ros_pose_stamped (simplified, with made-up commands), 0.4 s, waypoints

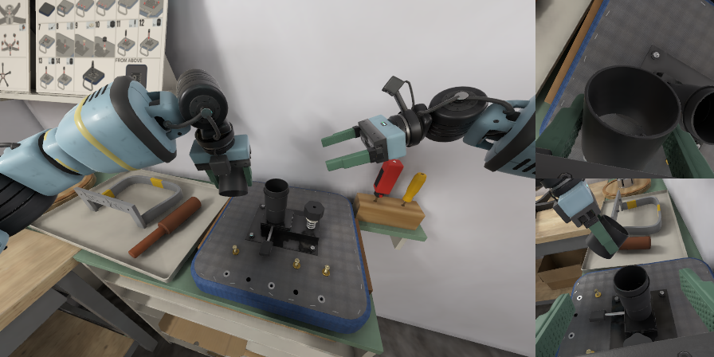R 537 -135 310, 15 90 -41, 99 -16 0, 100. L 540 83 227, 27 -9 -96, 1 -99 10, 66. Base. Head 0 35. Camera 185 0 486, 82 0 -57, 0 -100 0
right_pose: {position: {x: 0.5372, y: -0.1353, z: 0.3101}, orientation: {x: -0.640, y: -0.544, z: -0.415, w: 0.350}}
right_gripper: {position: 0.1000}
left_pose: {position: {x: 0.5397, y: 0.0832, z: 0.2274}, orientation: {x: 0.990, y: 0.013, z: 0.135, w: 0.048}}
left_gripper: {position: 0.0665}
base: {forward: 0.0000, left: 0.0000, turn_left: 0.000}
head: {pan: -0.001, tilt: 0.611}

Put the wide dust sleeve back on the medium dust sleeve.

right_pose: {position: {x: 0.5372, y: -0.1356, z: 0.3100}, orientation: {x: -0.638, y: -0.550, z: -0.411, w: 0.348}}
left_pose: {position: {x: 0.5445, y: 0.0565, z: 0.2473}, orientation: {x: 0.934, y: -0.219, z: 0.260, w: 0.112}}
left_gripper: {position: 0.0566}
base: {forward: 0.0000, left: 0.0002, turn_left: 0.000}
